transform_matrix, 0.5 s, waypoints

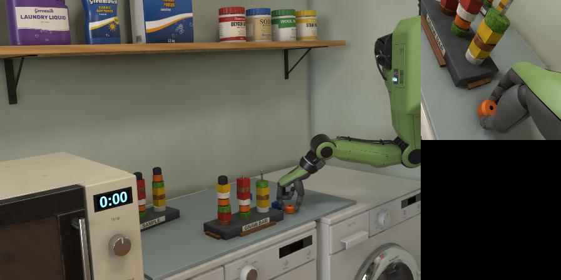R 378 -240 32, 0 0 -100, 97 -26 0, 12, tips 15 29 125, 15 67 125, 6 44 73, -10 41 65. Base. Camera 587 1205 508, 3 -99 -17, -100 -2 -5
matrix: 0.260 0.966 -0.004 0.378 0.966 -0.260 -0.001 -0.240 -0.002 -0.004 -1.000 0.032; gripper: 0.012; thumb: 0.015 0.029 0.125; index: 0.015 0.067 0.125; middle: 0.006 0.044 0.073; ring: -0.010 0.041 0.065
base: 0.000 0.000 0.000

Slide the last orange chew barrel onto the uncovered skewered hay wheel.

matrix: 0.271 0.962 -0.002 0.381 0.962 -0.271 -0.001 -0.240 -0.002 -0.002 -1.000 0.052; gripper: 0.000; thumb: 0.016 0.046 0.120; index: 0.017 0.049 0.120; middle: 0.006 0.044 0.068; ring: -0.010 0.041 0.060
